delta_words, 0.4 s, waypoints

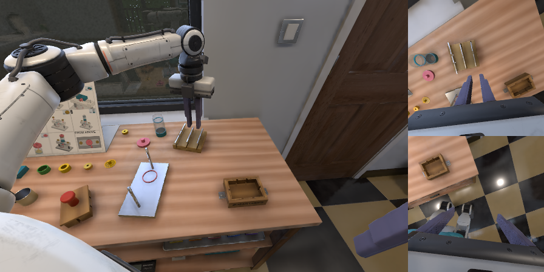R 292 267 40, 0 100 0, 91 0 -41, 128. L -35 340 459, 0 100 -1, 96 -1 -28, 22. Base. Head 24 41. Camera 499, 0 66 76, 100 0 0

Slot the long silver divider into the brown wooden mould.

R right 0 L left 68 down 53 away 80 ccw 4 B500500500
